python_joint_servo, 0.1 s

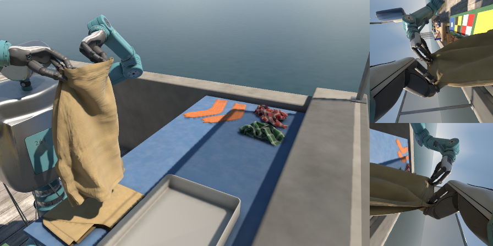R joints 134 46 -70 99 104 -55 -39, 521 -105 547, 82 21 -53, -8 96 26, 1, tips 16 36 125, 21 52 126, 3 52 126. L joints 122 30 -52 97 84 -66 -29, 523 35 546, 82 -21 -53, 8 96 -26, 0, tips 15 -34 125, 21 -48 125, 4 -48 126. Torso joints 229. Base. Camera 1167 -554 752, -45 77 -46, 87 50 -3
right.servo_j([2.334, 0.808, -1.215, 1.721, 1.816, -0.952, -0.682])
right.gripper.move(0.001)
right.move_thumb(0.016, 0.036, 0.125)
right.move_index(0.021, 0.052, 0.126)
right.move_middle(0.003, 0.052, 0.126)
left.servo_j([2.122, 0.530, -0.909, 1.697, 1.473, -1.149, -0.508])
left.gripper.move(0.000)
left.move_thumb(0.015, -0.034, 0.125)
left.move_index(0.021, -0.048, 0.125)
left.move_middle(0.004, -0.048, 0.126)
torso.move(0.229)
base.move(0.000, 0.000, 0.000)

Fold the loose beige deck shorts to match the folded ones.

right.servo_j([2.335, 0.808, -1.214, 1.720, 1.817, -0.953, -0.682])
right.gripper.move(0.000)
right.move_thumb(0.020, 0.075, 0.105)
right.move_index(0.018, 0.025, 0.112)
right.move_middle(0.005, 0.038, 0.118)
left.servo_j([2.122, 0.530, -0.909, 1.697, 1.474, -1.150, -0.508])
left.move_thumb(0.020, -0.073, 0.105)
left.move_index(0.018, -0.024, 0.112)
left.move_middle(0.005, -0.034, 0.118)
